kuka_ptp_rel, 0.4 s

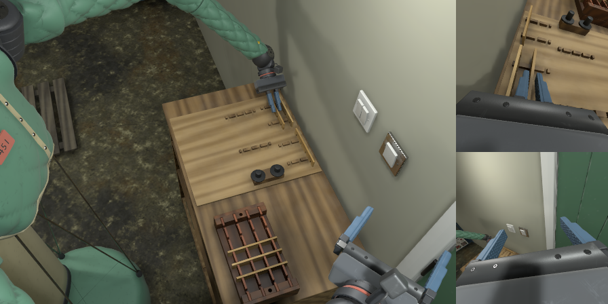R joints 44 33 -3 104 -100 66 -25, 878 -304 692, 65 75 -12, 76 -65 7, 110. L joints 72 53 -121 58 1 54 -124, 820 520 41, 24 -79 -57, -96 -29 0, 14. Torso joints 890. Camera 612 -566 1285, 1 58 -81, 100 -2 0

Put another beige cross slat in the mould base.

L: PTP_REL {A1 0.58, A2 0.47, A3 -0.10, A4 0.82, A5 -0.38, A6 -0.24, A7 0.41}
L: GRIP(0.4)
